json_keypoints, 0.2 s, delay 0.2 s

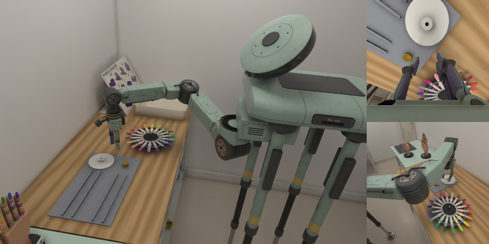R 757 -101 98, -2 0 -100, 54 -84 -1, 41. Base. Camera 358 928 853, 7 -86 -50, -99 -12 7
{"arm": {"points": [759.5, -100.8, 217.5, 740.7, -75.8, 97.8, 773.4, -126.8, 97.3]}, "base": [0.0, 0.0, 0.000]}

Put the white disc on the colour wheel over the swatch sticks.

{"arm": {"points": [815.6, -58.6, 191.0, 815.0, -28.3, 71.0, 816.3, -89.0, 71.0]}, "base": [-0.1, -0.2, 0.000]}
